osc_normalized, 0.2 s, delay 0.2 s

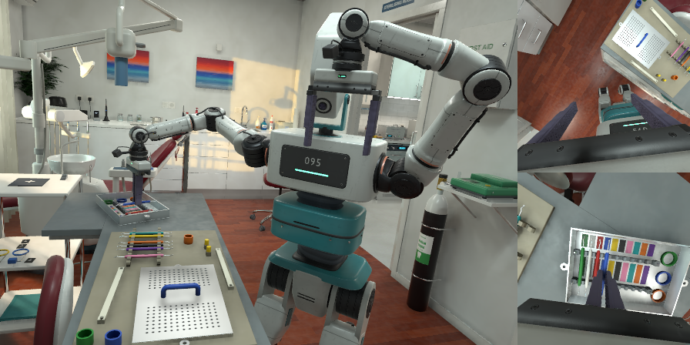R 163 -687 55, 0 -1 -100, -35 -94 1, 7. L 287 103 400, 0 0 -100, 0 -100 0, 128. Base. Camera 1075 347 497, -85 -48 -21, -50 86 9

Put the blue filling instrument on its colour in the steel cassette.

[-0.004, 0.001, -0.023, 0.000, 0.000, 0.000, 0.99, 0.000, 0.000, 0.000, 0.000, 0.000, 0.000, -1.00, 0.000, 0.000, 0.000]
